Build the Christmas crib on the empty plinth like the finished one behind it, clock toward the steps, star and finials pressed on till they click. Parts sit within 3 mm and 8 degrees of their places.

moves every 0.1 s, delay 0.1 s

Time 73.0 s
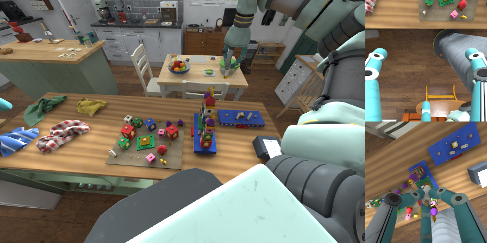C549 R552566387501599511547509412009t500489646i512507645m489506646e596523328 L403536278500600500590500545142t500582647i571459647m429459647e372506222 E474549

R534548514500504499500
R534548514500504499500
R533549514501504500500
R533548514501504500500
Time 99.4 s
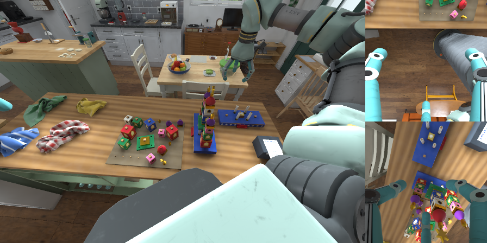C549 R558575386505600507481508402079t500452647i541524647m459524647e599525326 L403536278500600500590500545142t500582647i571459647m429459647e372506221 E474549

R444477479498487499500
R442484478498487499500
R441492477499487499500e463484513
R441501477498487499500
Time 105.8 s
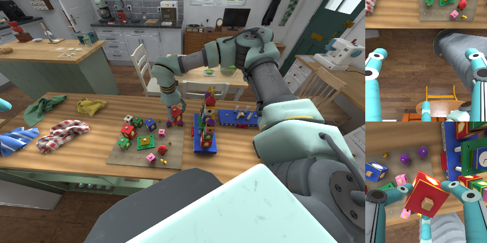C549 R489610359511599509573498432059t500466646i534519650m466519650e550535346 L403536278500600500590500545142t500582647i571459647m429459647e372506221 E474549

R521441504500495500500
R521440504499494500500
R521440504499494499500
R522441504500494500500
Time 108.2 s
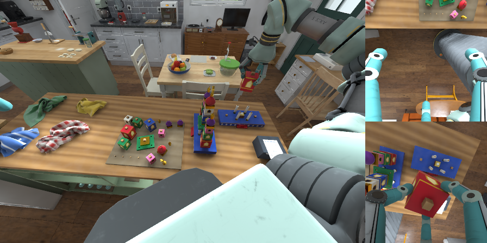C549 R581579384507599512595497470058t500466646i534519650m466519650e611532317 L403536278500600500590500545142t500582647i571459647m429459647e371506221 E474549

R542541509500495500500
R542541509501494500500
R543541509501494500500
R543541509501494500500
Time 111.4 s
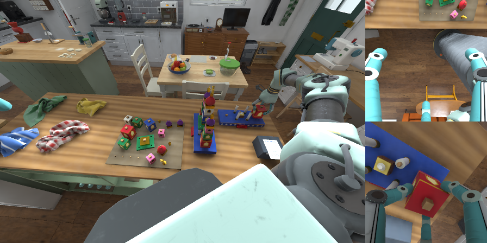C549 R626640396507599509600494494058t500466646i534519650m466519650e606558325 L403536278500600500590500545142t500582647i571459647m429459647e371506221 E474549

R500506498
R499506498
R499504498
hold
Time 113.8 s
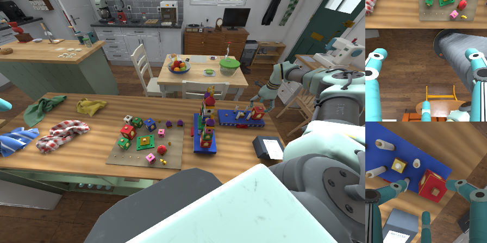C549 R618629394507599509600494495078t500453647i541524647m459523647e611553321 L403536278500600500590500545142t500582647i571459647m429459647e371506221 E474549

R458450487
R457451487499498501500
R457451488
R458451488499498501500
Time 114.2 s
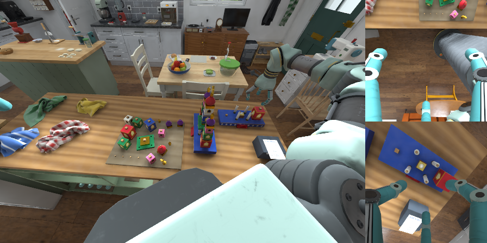C549 R603611390506599508600494497078t500453647i541524647m459523647e615547316 L403536278500600500590500545142t500582647i571459647m429459647e371506222 E474549

R458451487499498501500
R457451487499498500500
R457451487499498500500
R457452487499498500500
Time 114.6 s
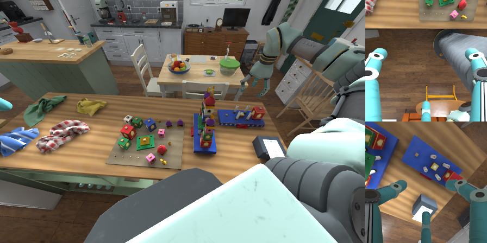C549 R587594385505600508600495500078t500453647i541524647m459523647e614542316 L403536278500600500590500545142t500582647i571459647m429459647e371506222 E474549

R456452487499498501500e483471511
R455454487499498501500
R452457486499498501500
R450463485499498501500
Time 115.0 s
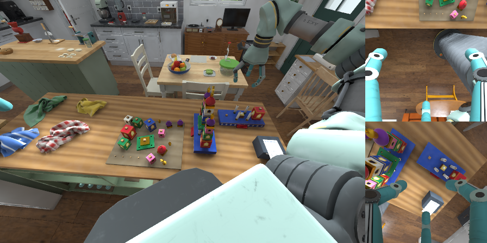C549 R571577381505600507600495502078t500453647i541524647m459523647e609533319 L403536278500600500590500544142t500582647i571459647m429459647e372506222 E474549

R446469484499498501500
R443474483499498500500
R440481483499498500500
R439488482499498501500
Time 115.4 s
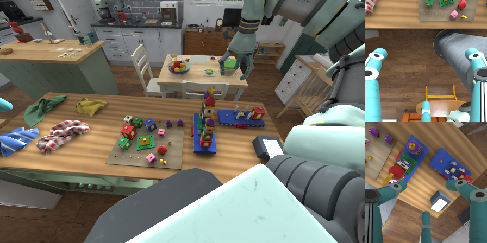C549 R551566375504600506600496505078t500453647i541524647m459523647e601524324 L403536278500600500590500545142t500582647i571459647m429459647e372506222 E474549

R438493483499498501500
R438497482499498501500
R438501482499498501500
R439505482
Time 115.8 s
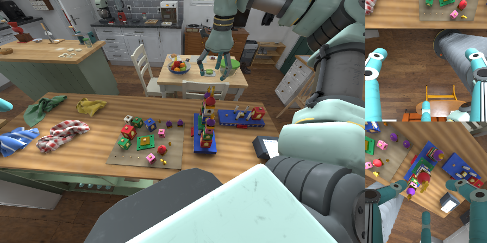C549 R531564370504600505600496507078t500453647i541524647m459523647e588519331 L403536278500600500590500545142t500582647i571459647m429459647e372506221 E474549

R440510483499498501500
R442516483
R444524484499498501500
R448530485500498501500
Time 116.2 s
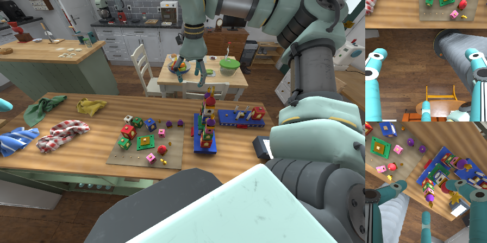C549 R506569363503600504599496510078t500453647i541524647m459523647e572518337 L403536278500600500590500545142t500582647i571459647m429459647e372506221 E474549

R452536486500498501500
R455541487500498501500
R458545487499498501500
R460547488499498501500
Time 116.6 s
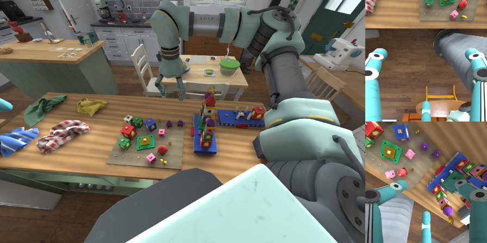C549 R487583358503600503599497512078t500453647i541524647m459523647e557525343 L403536278500600500590500545142t500582647i571459647m429459647e372506221 E474549

R461547489499498501500
R461547489500498501500
R461547488500498501500
R461548488500498501500
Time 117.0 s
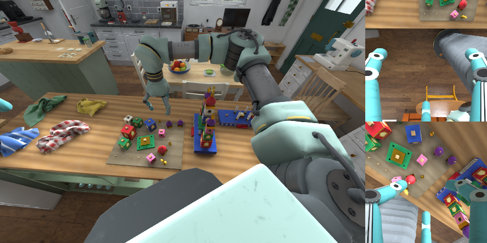C549 R474599354502600502599497515078t500453647i541524647m459523647e543536347 L403536278500600500590500545142t500582647i571459647m429459647e372506221 E474549

R462548488499498501500
R462548489
R463549490500498501500
R465550490500498502500
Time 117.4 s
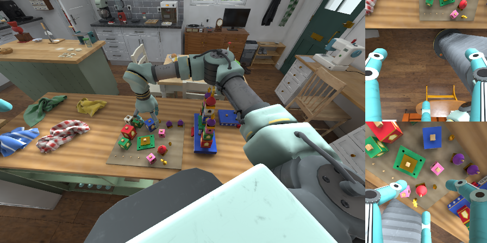C549 R457620349502600501599498517078t500453647i541524647m459523647e528548346 L403536278500600500590500545142t500582647i571459647m429459647e372506221 E474549

R469550491500498502500
R475549492499498501500
R482546494
R489541496500498501500
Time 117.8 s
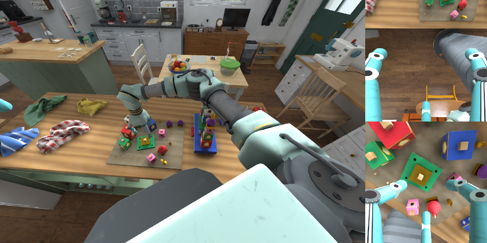C549 R446639346501600500598499520078t500453647i541524647m459523647e515562342 L403536278500600500590500545142t500582647i571459647m429459647e372506221 E474549

R494533497
R498524498
R500514499
hold
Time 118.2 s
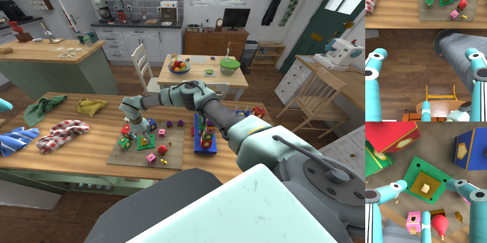C549 R443651346500600500598500521078t500453647i541524647m459523647e510571339 L403536278500600500590500545142t500582647i571459647m429459647e373506221 E474549

hold
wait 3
R503498500
R504499500
R504499500
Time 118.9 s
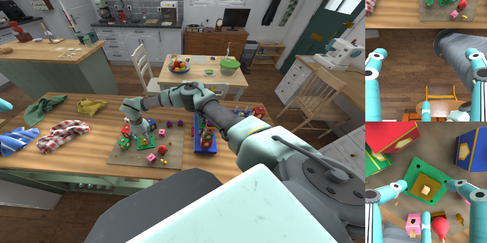C549 R443652346500600500598500521078t500453647i541524647m459523647e510572338 L403536278500600500590500545142t500582647i571459647m429459647e372506221 E474549

hold
hold
hold
R501508499
R501517500
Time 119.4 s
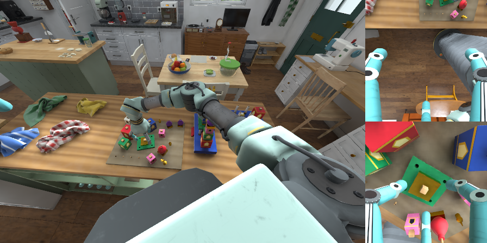C549 R443652346500600500598500521078t500453647i541524647m459523647e511572339 L403536278500600500590500545142t500582647i571459647m429459647e372506221 E474549

R501521499
R501516499
R502509499
hold
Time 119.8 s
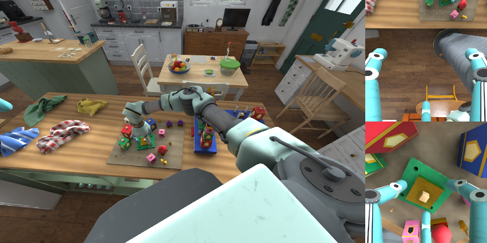C549 R443659346500600500598500521078t500453647i541524647m459523647e510576337 L403536278500600500590500545142t500582647i571459647m429459647e372506221 E474549

hold
hold
hold
Rt500509500i487493500m512493500
Ri489494501m511494501
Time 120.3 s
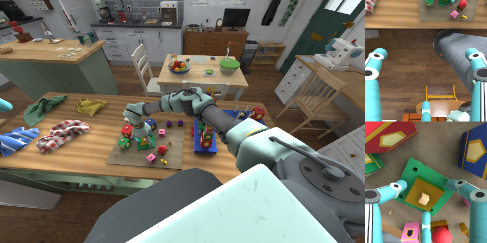C549 R443660346500600500598500521078t500453647i541524647m459523647e510577337 L403536278500600500590500545142t500582647i571459647m429459647e372506221 E474549

Ri489494501m511494501
Ri489494500m510494501
Rt500503500i489494500m511495501
Rt500504499i487494499m512495500
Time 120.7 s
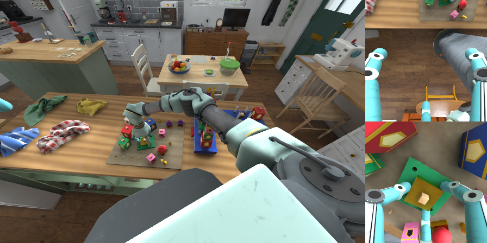C549 R443660346500600500598500521060t500461647i533518649m467518649e510577337 L403536278500600500590500545142t500582647i571459647m429459647e372506221 E474549

R501500499t500506499m514496499
Rt500508499
Rt500509498i487495498
Rt500510498
hold
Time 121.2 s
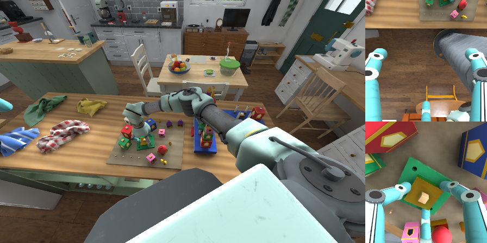C549 R443659346501600500598499521059t500462647i533518650m468518650e509577337 L403536278500600500590500545142t500582647i571459647m429459647e372506222 E474549

hold
R503486500
R504471500
R506452502500501501500e510474511
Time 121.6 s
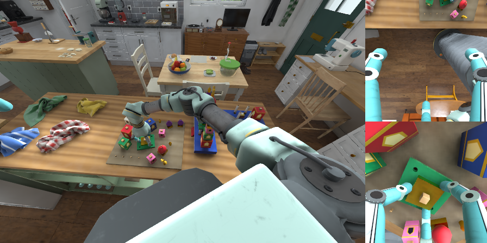C549 R443659346501600500598499521058t500464647i533518650m468518651e510576337 L403536278500600500590500545142t500582647i571459647m429459647e373506222 E474549

R509443502e513469512
R514439503500502500500
R519440504500502500500
R525442507
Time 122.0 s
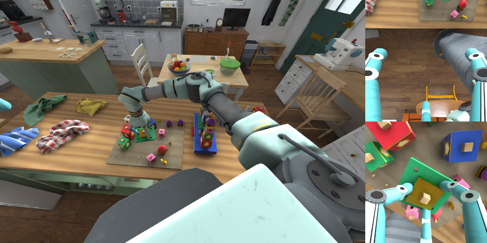C549 R446639347500600500598500520057t500464647i533518650m468519651e515564342 L403536278500600500590500545142t500582647i571459647m429459647e373506221 E474549

R530444508499502500500
R535447510
R537449510499502499500
R539451511500502499500
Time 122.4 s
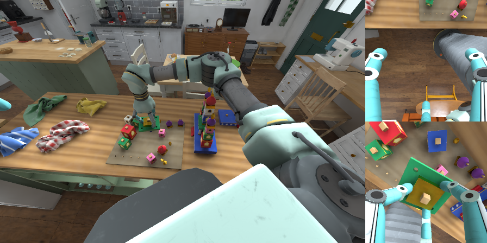C549 R458616351500600500599500517057t500465647i533518650m468519651e526550346 L403536278500600500590500545142t500582647i571459647m429459647e373505221 E474549

R539451511500502500500
R540452511500502500500
R540452511500502500500
R540452511
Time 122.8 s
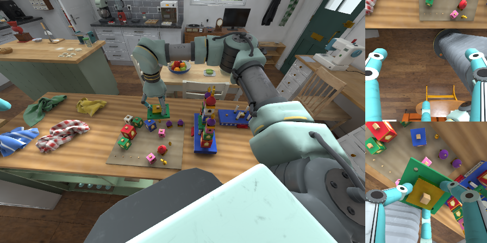C549 R472599355500600500599500514057t500465647i533518650m468519651e540538347 L403536278500600500590500545142t500582647i571459647m429459647e372506221 E474549

R540452511500502499500
R540452511499502499500
R540452511
R541453512500502500500
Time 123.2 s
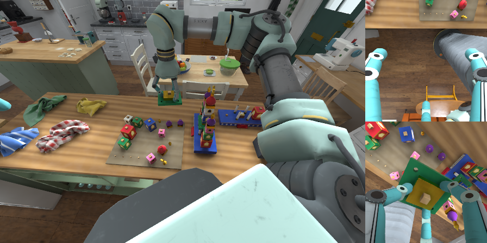C549 R486581360500600500599500512057t500465647i533518650m468519651e553527344 L403536278500600500590500545142t500582647i571459647m429459647e372506221 E474549

R543455512
R546460513500502500500
R549464514500502500500
R553471515500502499500
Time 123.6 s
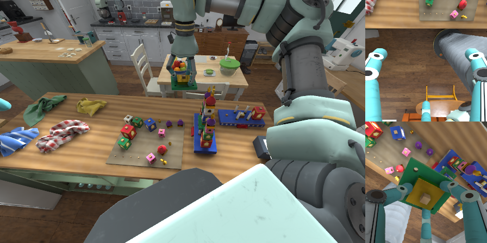C549 R502565365500600500599500510057t500465647i533518650m468519651e565518339 L403536278500600500590500545142t500582647i571459647m429459647e372506221 E474549

R555476516500502499500
R557483516500502499500
R558488517500502500500
R559495517500502500500
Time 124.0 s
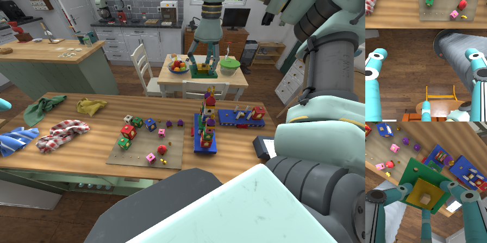C549 R523557372500600500600500507057t500465647i533518650m468519651e578514333 L403536278500600500590500545142t500582647i571459647m429459647e372506221 E474549

R560500517500502499500
R559507516500502499500
R557513516500502499500
R554520515
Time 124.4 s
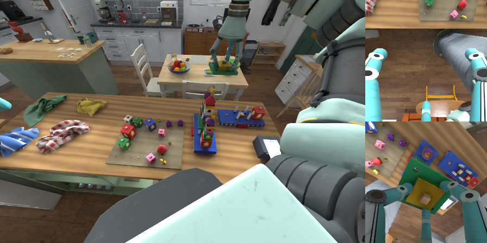C549 R544558379500600499600500505057t500465647i533518650m468519651e589515328 L403536278500600500590500545142t500582647i571459647m429459647e372506221 E474549

R551527515501502499500
R547534513
R543540512500502500500
R539544510500502500500
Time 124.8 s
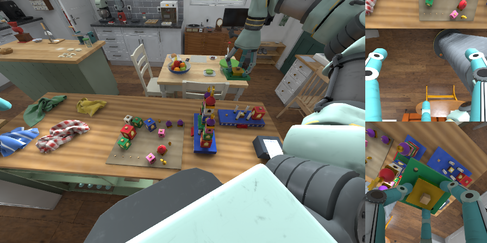C549 R563570385501600499600499503057t500465647i533518650m468519651e598522326 L403536278500600500590500545142t500582647i571459647m429459647e372506221 E474549

R536547509
R534548509501502499500
R533549508
R533548508500502500500
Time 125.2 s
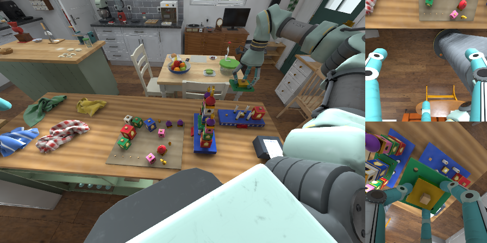C549 R577588389501600499600499500057t500465647i533518650m468519651e604533325 L403536278500600500590500545142t500582647i571459647m429459647e372506221 E474549

R534548508500502500500
R534548509
R533548509501502500500
R530546508501502500500
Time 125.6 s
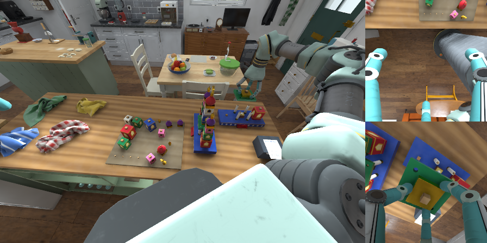C549 R590607393501600498600499498057t500465647i533518650m468519651e606541325 L403536278500600500590500545142t500582647i571459647m429459647e372506221 E474549

R528542506
R523536505501501499500
R518531504501501499500
R512524503
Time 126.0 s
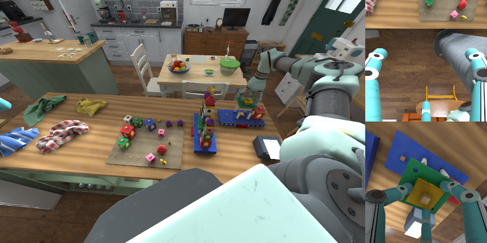C549 R599622396501600499600499496057t500465647i533518650m468519651e604549327 L403536278500600500590500545142t500582647i571459647m429459647e371506221 E474549

R508517501
R504509500
hold
hold
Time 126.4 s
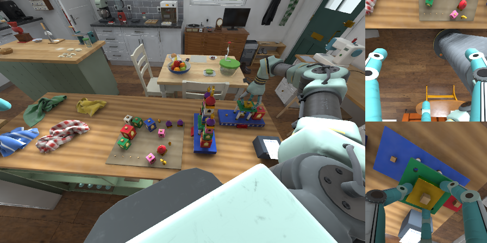C549 R603630397501600499600499495057t500465647i533518650m468519651e602553329 L403536278500600500590500545142t500582647i571459647m429459647e372506221 E474549

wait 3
R499497497
R497497496
hold
hold
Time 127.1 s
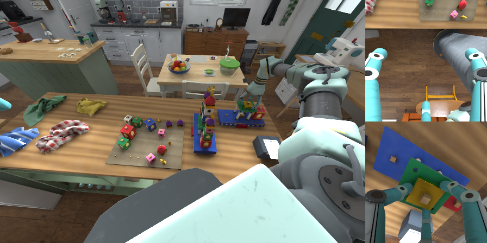C549 R603630397501600499600499496057t500465647i533518650m468519651e602553329 L403536278500600500590500545142t500582647i571459647m429459647e372506221 E474549

hold
R498502498500501499500
R496505499499501497500
R496507499
